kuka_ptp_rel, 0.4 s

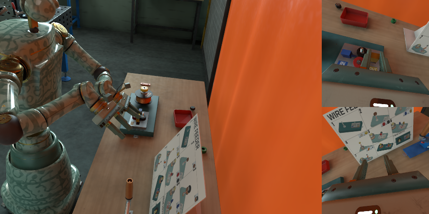R joints 87 68 -77 130 64 -97 -71, 553 -328 217, 78 -21 -59, -27 -96 -1, 48. L joints 58 5 -70 99 32 -111 -73, 569 -31 95, 81 -1 -58, 1 -100 3, 23. Torso joints 272. Base. Camera 681 -1171 886, 0 84 -54, 99 7 9

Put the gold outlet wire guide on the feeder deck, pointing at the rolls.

L: PTP_REL {A1 -0.12, A2 0.02, A3 -0.08, A4 -0.01, A5 -0.17, A6 0.10, A7 0.03}
L: GRIP(0.3)
